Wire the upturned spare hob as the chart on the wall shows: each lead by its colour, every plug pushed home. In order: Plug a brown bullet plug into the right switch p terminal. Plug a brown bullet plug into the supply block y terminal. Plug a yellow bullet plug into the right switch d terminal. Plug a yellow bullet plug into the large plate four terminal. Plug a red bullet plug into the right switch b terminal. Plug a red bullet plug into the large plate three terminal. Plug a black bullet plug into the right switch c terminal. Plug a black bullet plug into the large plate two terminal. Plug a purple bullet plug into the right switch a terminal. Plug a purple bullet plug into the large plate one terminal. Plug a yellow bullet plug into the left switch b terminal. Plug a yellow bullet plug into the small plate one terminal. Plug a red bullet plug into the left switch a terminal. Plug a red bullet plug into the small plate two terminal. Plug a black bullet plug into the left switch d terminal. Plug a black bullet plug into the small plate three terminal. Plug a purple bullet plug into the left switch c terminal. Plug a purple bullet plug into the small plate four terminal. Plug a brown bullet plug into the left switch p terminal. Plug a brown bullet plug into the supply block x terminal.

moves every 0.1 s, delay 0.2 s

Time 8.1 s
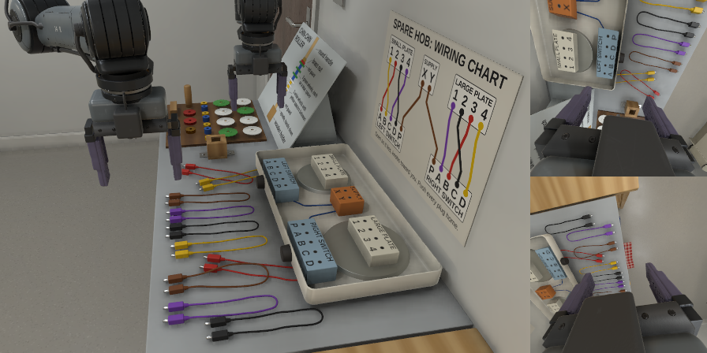C533 R459584383500600500402500482094e403545451 L501593472500600500402500483094e496548561

hold
R500500499
R498499496498500501500
R495496491495500501500
R492494484492501502500
R489491478489501503500
R487488474486501503500
R485485471484500503500
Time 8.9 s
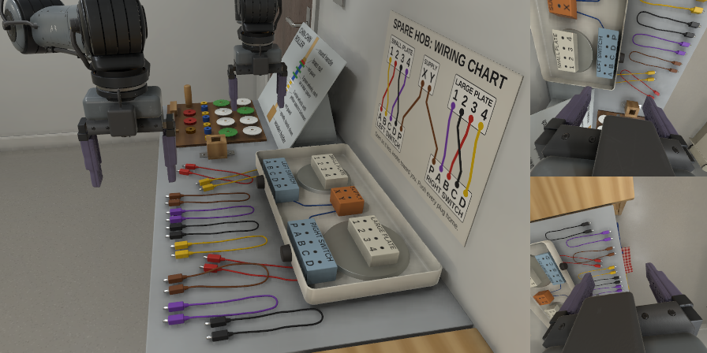C533 R457583379498600493401497483094e401545449 L501593472500600500402500483094e496548561

R485482468482500503500
R485479467480499503500e471498488
R485476468479498503500
R485475471478496501500
R488475475478494500500
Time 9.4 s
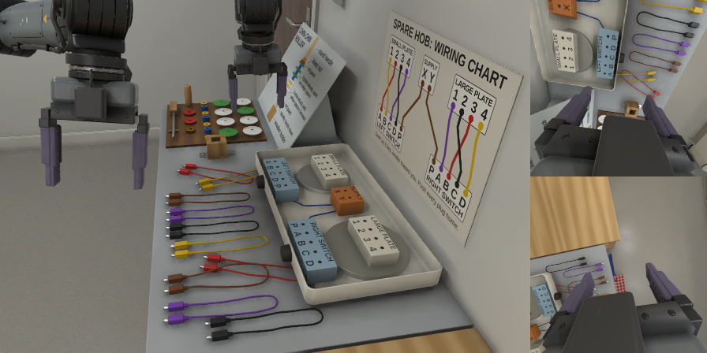C533 R450573362492592462402486486094e389544442 L501593472500600500402500482094e496548561

R490477480480492500500e458489485
R491480486482491500500e455485485
R490486494485489499500e454482488
R490494503488487499500e452480492
R486502511492486499500e451478494
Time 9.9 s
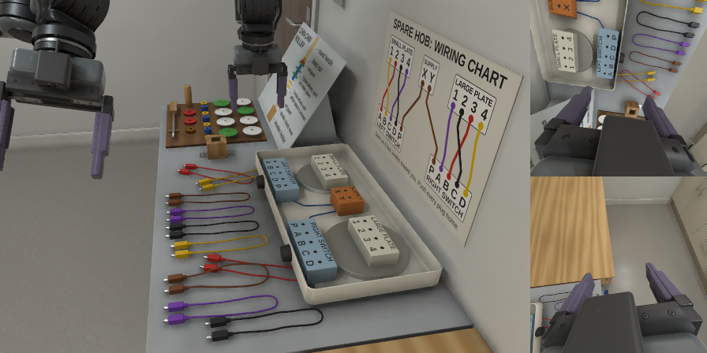C533 R443560350498570428404478482094e367538434 L501593471500600500402500482094e496548561

R482511519497486499500e451476497
R475520526502487499500e452474502
R468527534507488500500e452471505
R460533541512490501500e454469508
R452536547516494502500e456470512
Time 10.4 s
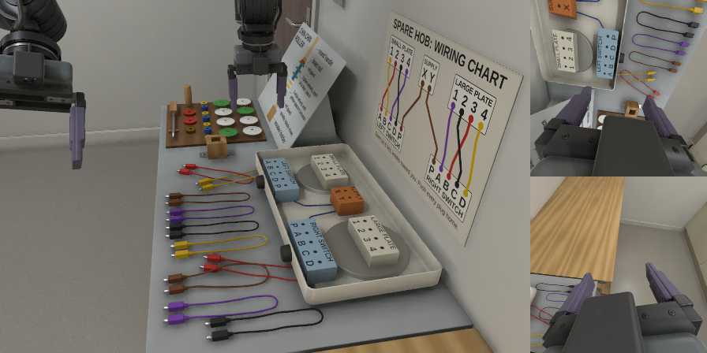C533 R434563357518561423411477461094e340525431 L501593472500600500402500482094e496548561

R445536554518497503500e459470516
R439534559521500504500e461470519
R436530562523503504500e465470521
R436525565523506504500e468471523
R437520569523508505500e472473525
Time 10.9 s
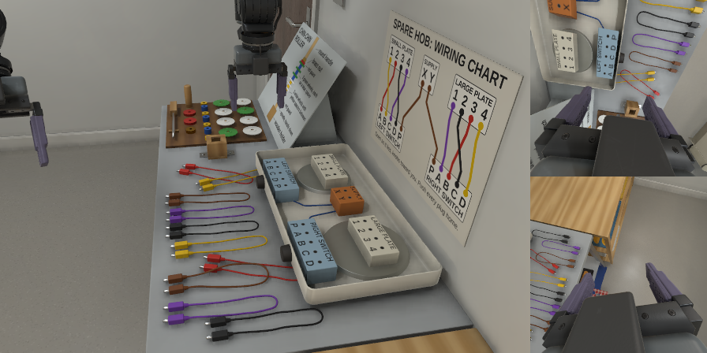C533 R406582385522581446416488447094e316508439 L501593472500600500402500482094e496548561

R440514570523510506500e476476525
R445508568522511506500e479478525
R451504565520512506500e482482525
R458499561519512505500e485483524
R465496556517511505500e488486522
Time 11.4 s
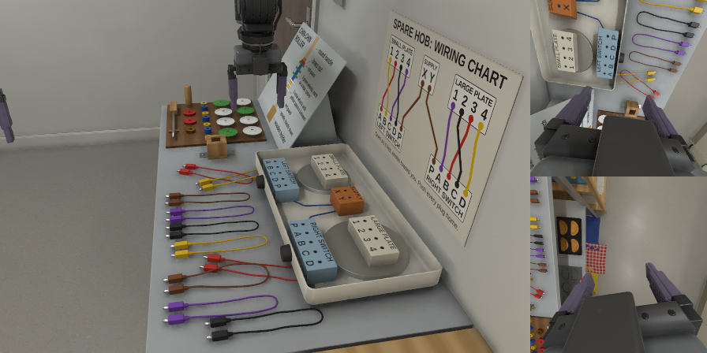C533 R376591419510597478410500457094e300493453 L501593472500600500402500482094e496548561

R471494550514510505500e491487519
R477494543512509504500e494489516
R483494533510508504500e495494512
R488495526508506503500
R492496518505504502500
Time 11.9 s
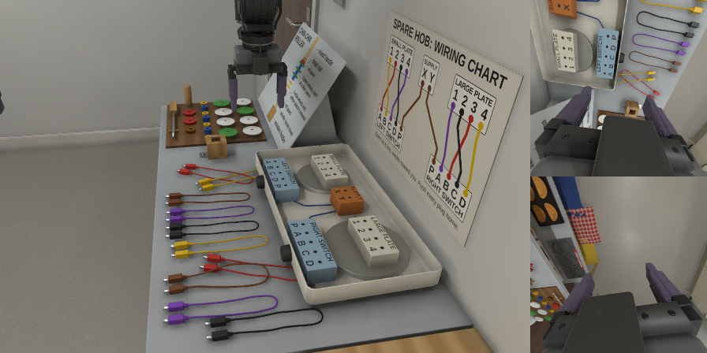C533 R354589452500599510402502479094e294485466 L501593472500600500402500482094e496548561

R496498509503502501500
R499499503
hold
hold
R500500499
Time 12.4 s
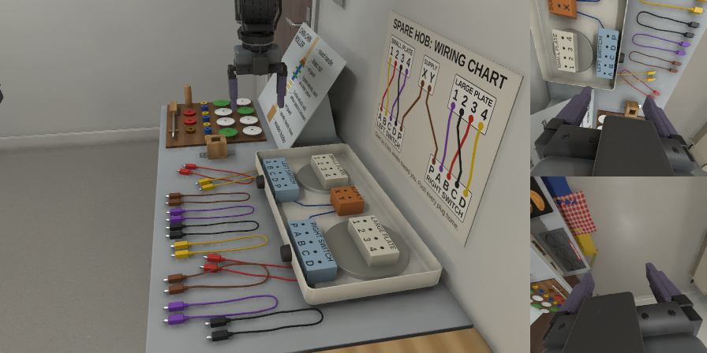C533 R351587461497598519401500486094e292484470 L501593472500600500402500482094e496548561

B504496500
B514487500
B526477500
B535470500
B540466500
B538467500
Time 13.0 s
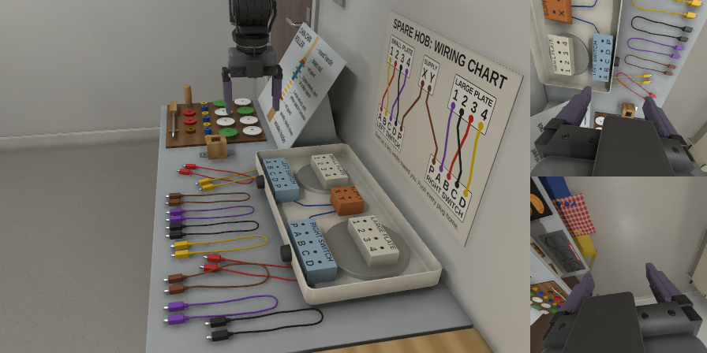C533 R347587454497598519401500486094e288484463 L497593465500600500402500483094e492548555

B532472500
B521481499
B509492500
B501499503
B498502508
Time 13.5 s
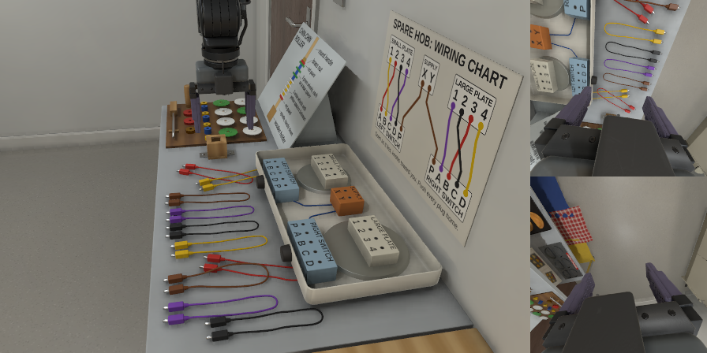C533 R334587432497598519401500486094e276484442 L484593443500600500402500483094e480548534

B499501513
B500500519
B500500526
B500500532
B501500537
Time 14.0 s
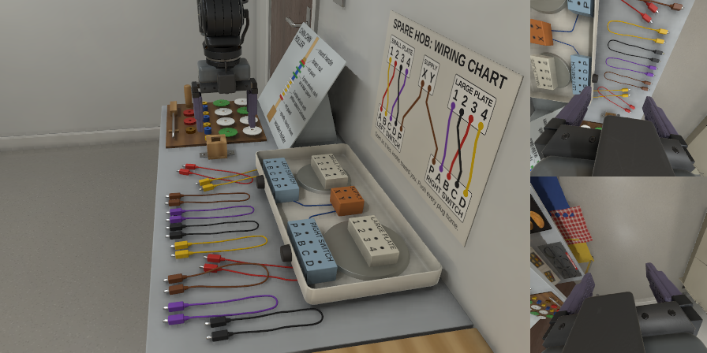C533 R336587430497598519402500482094e277484437 L486593446500600500402500479094e478548536

B501499542
B500499547
B500500552
B500500556
B500500560
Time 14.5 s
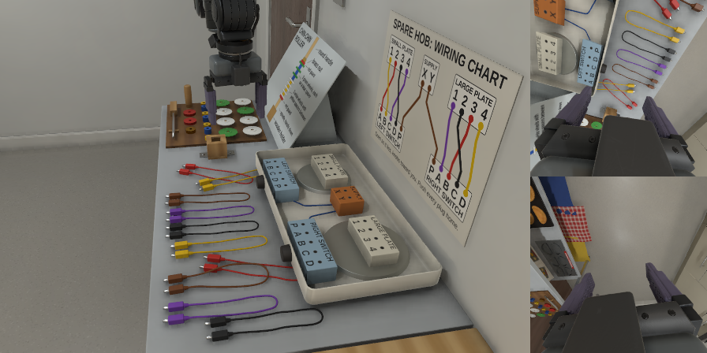C533 R345587418494598518405500468094e286484416 L491593457500600500407500464094e470548545

B500500565
B500500569
B500500571
B500500574
B500500577
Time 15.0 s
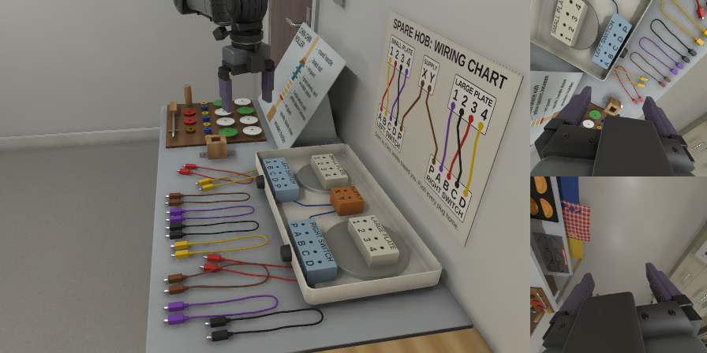C533 R364587403490598516416500446094e307484387 L495593476500600500418500443094e454548556

B500500579
B500500581
B500500582
B500500583
B500500584
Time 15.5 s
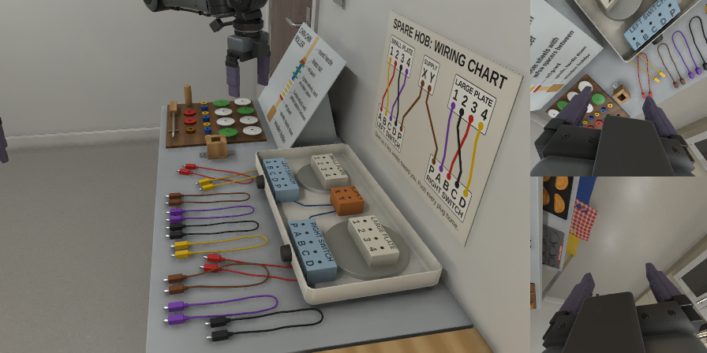C533 R390587391485598513436500424094e341484359 L495593500500600500438500421094e431548564

B500500583
B500500583
B500500582
B500500581
B500500579
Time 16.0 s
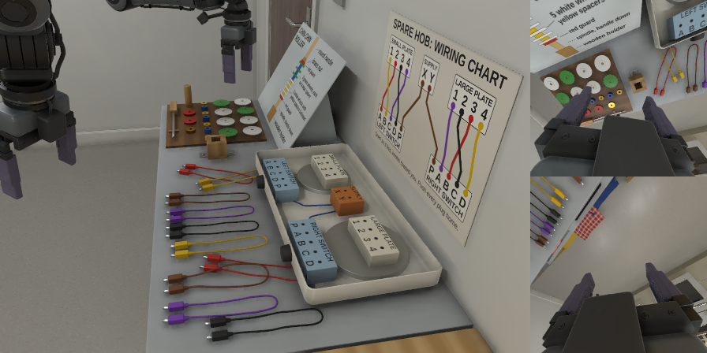C533 R422587388482598507463500407094e385484342 L486593524500600500467500406094e406548565

B500500577
B500500575
B500500572
B500500569
B500500565
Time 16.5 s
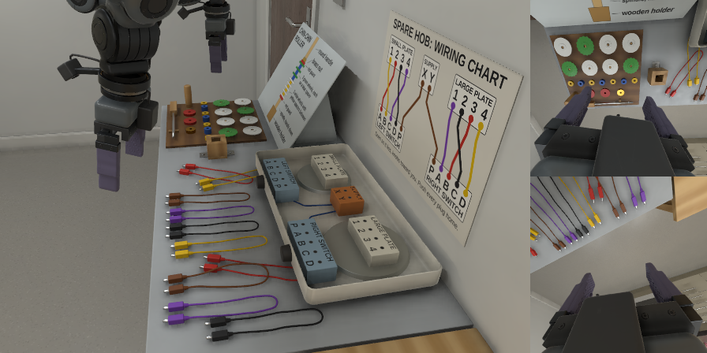C533 R451587395481598502493500400094e430484340 L471593544500600500497500400094e383548558

B500500561
B500500556
B500500552
B500500547
B500500542
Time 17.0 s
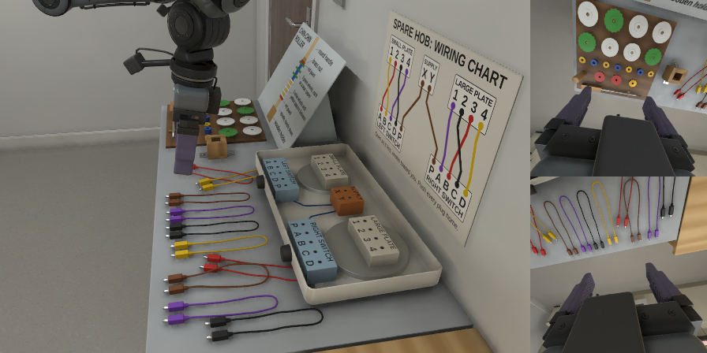C533 R472587406481598497517500402094e465484348 L456593556500600500521500402094e366548548

B500500537
B500500532
B500500526
B500500520
B500500514
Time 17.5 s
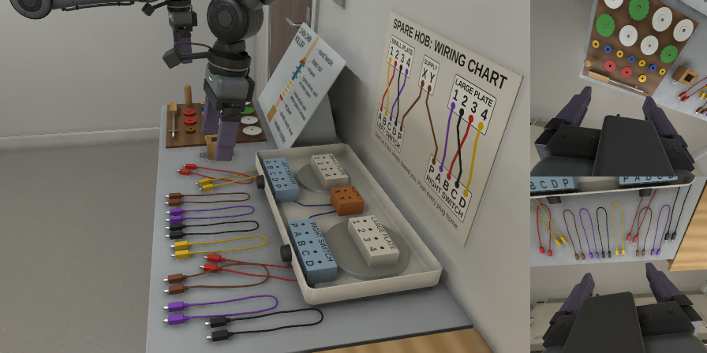C533 R484587416482598494533500405094e486484357 L444593561500600500536500407094e357548539

B500500508
hold
hold
R496507492499501503460
R491515484498502506460
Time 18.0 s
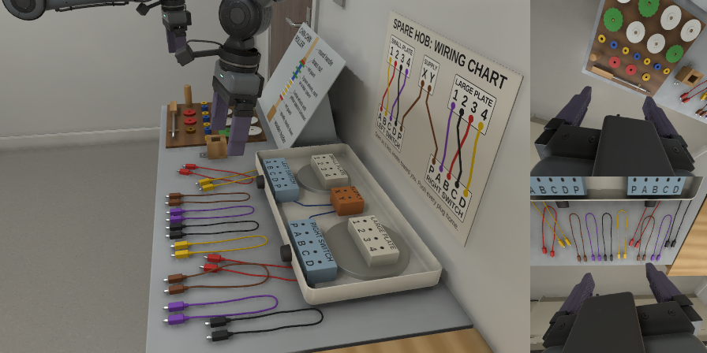C533 R487587419482598493537500407094e492484360 L441593562500600500541500409094e354548537

R486522477496503509460
R483526472495503512500
R479532465495504516460
R477536461495505518460
R478540464494506518460
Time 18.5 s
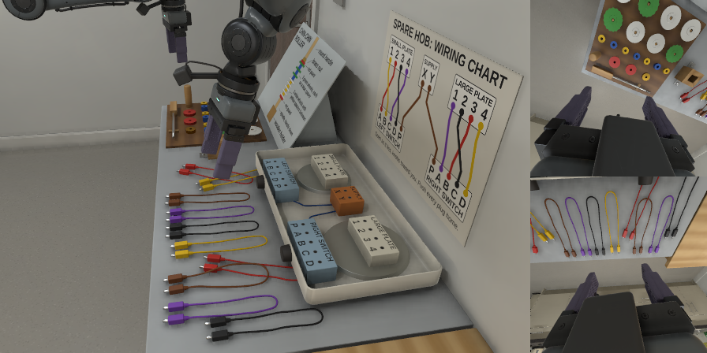C533 R482596410469594489533500406072e493485361 L441593562500600500540500409094e355548537

R482542471495505517473
R487541480496504516500
R492538488496504514500e521537531
R496534495497503510500e517534531
R498529498498502507500
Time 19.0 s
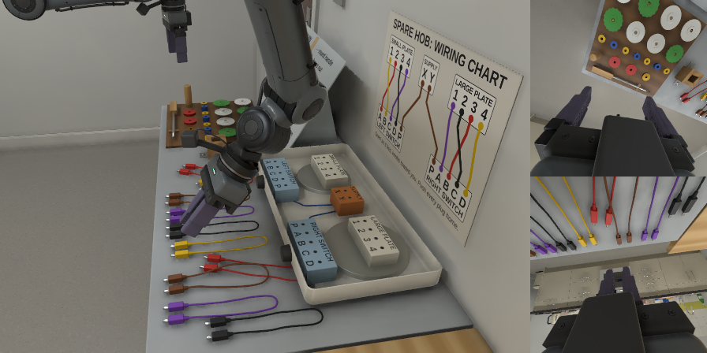C533 R471618392438577485524501403017e501500370 L441593562500600500540500409094e354548537

R498523499499501504500
R500517500
R501509500
hold
hold
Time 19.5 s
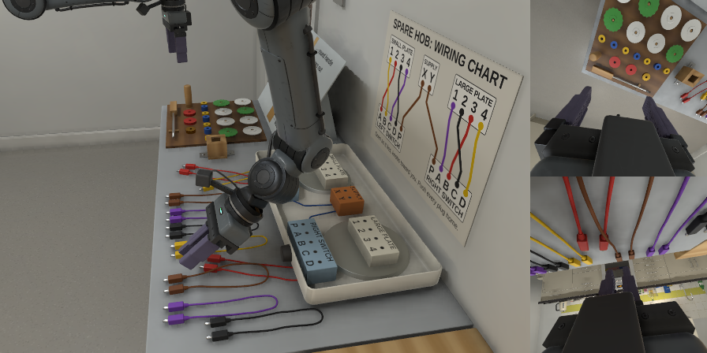C533 R469633391428568485520500402017e507515383 L441593562500600500540500409094e354548537

hold
R495505498500499500500
R490510496500497500500
R489512496
R492512497499499500500
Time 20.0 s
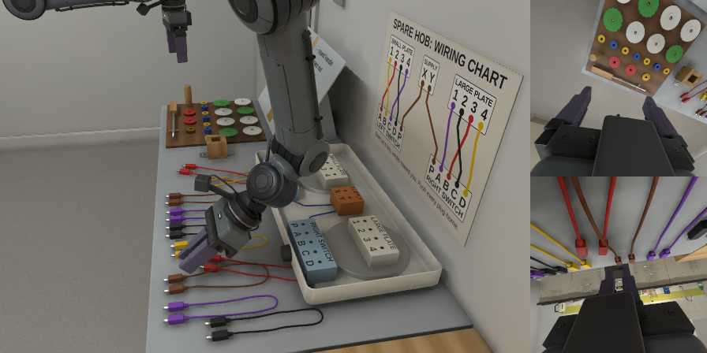C533 R468635390429568484522500402017e506516384 L441593562500600500540500409094e354548537

R494510498
R496508499
hold
R500501500
R501500500500500500483
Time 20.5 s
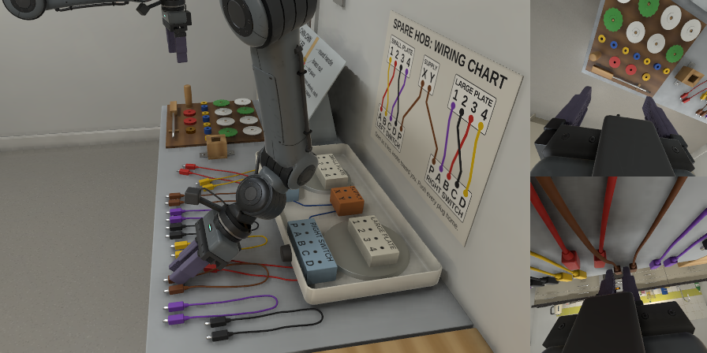C533 R464641389429568482523499403017e505521386 L441593562500600500540500409094e354548537

R500500500
hold
hold
hold
hold
hold
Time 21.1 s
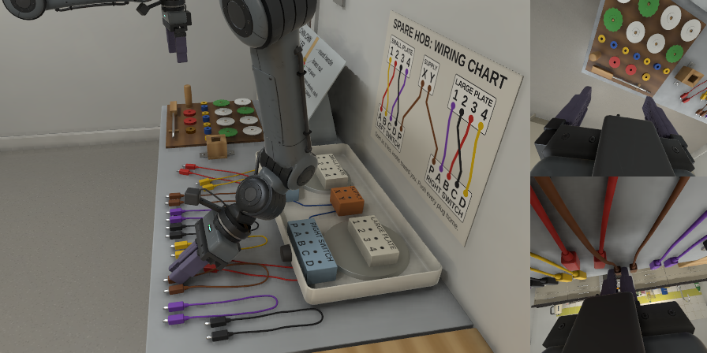C533 R464641389429568482523499403011e505521387 L441593562500600500540500409094e355548537

hold
R502490500501500495500
R504480500503500490500
R506476500504500483500
R507476503506501478500
R511477505506501476500
R517479507506501476500
